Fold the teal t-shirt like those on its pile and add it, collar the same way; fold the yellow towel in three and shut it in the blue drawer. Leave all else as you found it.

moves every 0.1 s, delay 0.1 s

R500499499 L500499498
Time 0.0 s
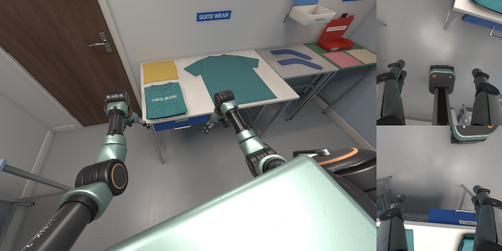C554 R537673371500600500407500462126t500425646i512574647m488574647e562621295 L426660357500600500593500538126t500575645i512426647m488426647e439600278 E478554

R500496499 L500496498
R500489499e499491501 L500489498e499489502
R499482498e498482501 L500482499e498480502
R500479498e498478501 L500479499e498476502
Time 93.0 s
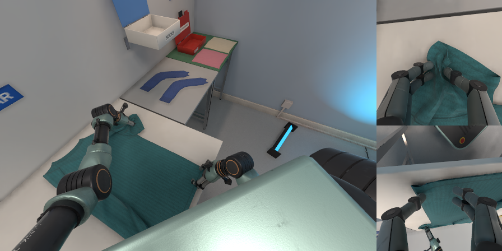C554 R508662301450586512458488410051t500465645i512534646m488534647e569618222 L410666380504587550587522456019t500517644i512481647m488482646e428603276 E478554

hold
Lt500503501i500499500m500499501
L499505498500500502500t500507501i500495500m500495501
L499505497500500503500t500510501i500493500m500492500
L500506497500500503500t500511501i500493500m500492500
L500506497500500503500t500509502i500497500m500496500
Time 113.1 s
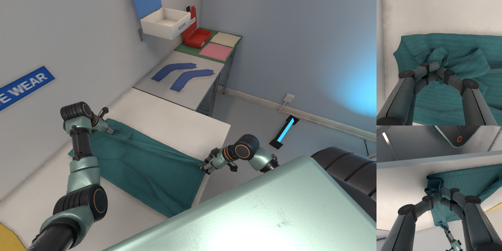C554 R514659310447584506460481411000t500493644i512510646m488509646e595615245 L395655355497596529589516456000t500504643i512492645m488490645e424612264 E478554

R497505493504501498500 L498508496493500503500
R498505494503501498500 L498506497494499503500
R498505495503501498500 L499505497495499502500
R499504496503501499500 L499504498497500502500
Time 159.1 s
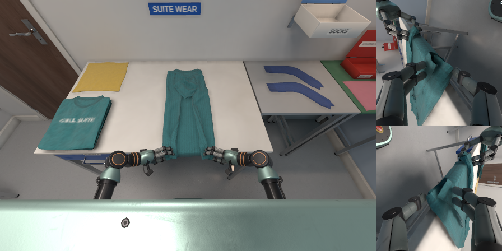C558 R523671314424557530447418522050t500466646i512533646m488533646e571626218 L471671314576557531447582478050t500535645i512467646m488467646e423626218 E500558

hold
R500500500
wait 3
R499499501t500501500 L501498501t500497500i500502500m500502500
R499498503t500507499i500495500m500496500 L501498502t500494499i500504500m500504500
R499497503t500513497i500490499m500491499 L501498502t500488498i500509499m500509499
R499497502t500518495i500486497m500486497 L501498502t500483495i500513497m500513497
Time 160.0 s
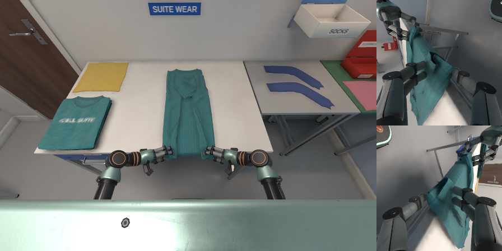C558 R523671315424557530447418522044t500469645i512531647m488531646e570626219 L471670315576557531447582478044t500531645i512470646m488469646e423626218 E500558

R499497501t500516496i500487497m500487497 L501497502t500485496i500513497m500513497
Rt500512497i500489498m500488498 L500497501t500488497i500511498m500511498
R500498500t500508499i500492499m500490499 L500497500t500492499i500508499m500509499
R500497500t500506499i500493499m500491499 Lt500494499i500507499m500508499
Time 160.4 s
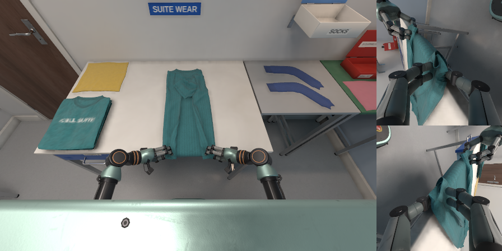C558 R523670316424557530447418522014t500487641i512517644m488520644e570626219 L471669315576557531447582478014t500514641i512484643m488482644e423626219 E500558

R500498499t500504500 L500498499t500495500i500506500m500507499
R501498499t500504499i500494499m500492498 L500498499t500495500i500505500m500507499
R501498498t500503500i500496500m500493499 L500498498
R500498498i500495499m500492498 L500498498t500495499i500504500m500507499
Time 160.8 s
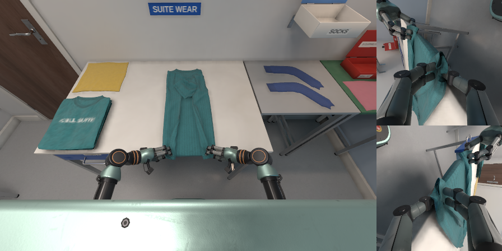C558 R523669316424557531447418522009t500489642i512514644m488517645e570626219 L472669315576557531447582478006t500510642i512489644m488486644e423626219 E500558

R500498499t500507498i500493498m500490497 L500498499t500496499
R500498499t500508497i500492498m500489497 L500498499t500496499i500504499m500507498
R500498499t500508497i500492498m500489497 L500497499t500492497i500507498m500510497
R500498498t500508497
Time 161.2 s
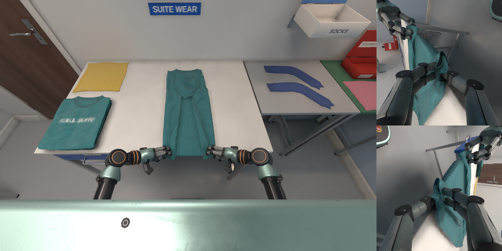C558 R523668316424557531447418522006t500490642i512512644m488516645e570626219 L472668315576557531447582478005t500510642i512490645m488487645e423626218 E500558

R501498498i500492497m500488496 L499498498t500491497i500507498m500510497
R501498499t500509497 Lt500491496i500508497m500511496
R500498499i500492497m500488496 L500498499t500490496
R500498499m500488496 L500498499
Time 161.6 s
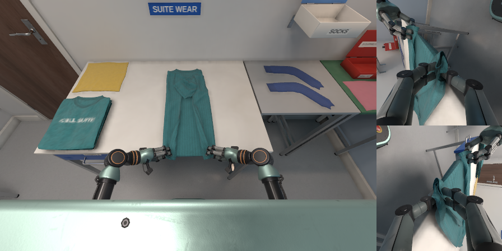C558 R523668315424557530447418522005t500491643i512512645m488515646e571626218 L471667315576557531447582478003t500509643i512490645m488488646e423626218 E500558

R501498498t500509496i500491497m500487496
R501498498 L499499498i500509497m500511496
hold
Rt500510496i500490497m500487495
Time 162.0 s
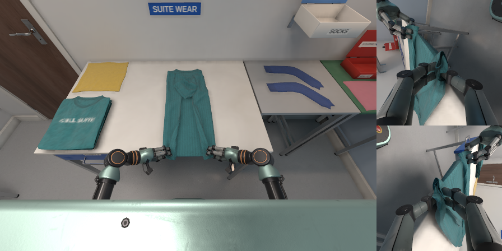C558 R523667315424557530447418522005t500491643i512511645m488515647e571626218 L471667314576557531447582478003t500509643i512490645m488488646e423626218 E500558

Lt500489495m500512495
hold
Ri500490496m500486495
Rt500511495
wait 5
R500496497498500500500 L500496496499499500500
R500494494497501501500 L500493493497498499500
R501492491496503502500 L500492492496497498500
